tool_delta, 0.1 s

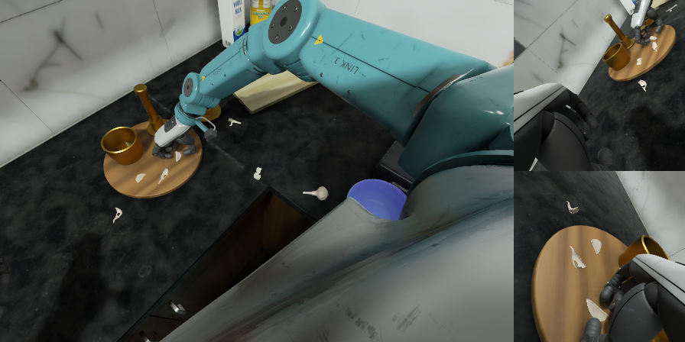R -219 570 415, 1 100 1, -98 1 -22, 16, tips 17 25 106, 17 69 108, 6 44 74. L -412 462 52, -4 98 17, 18 18 -97, 18, tips 17 -24 106, 17 -70 108, 6 -44 74. Base. Head -37 57. Camera 583, 0 84 54, 100 0 0

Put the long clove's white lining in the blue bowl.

R500500506500500500501t500500500i500499500m500500500 L500500500500500500501t500500500i500500499m500500500 B500500500 E499500
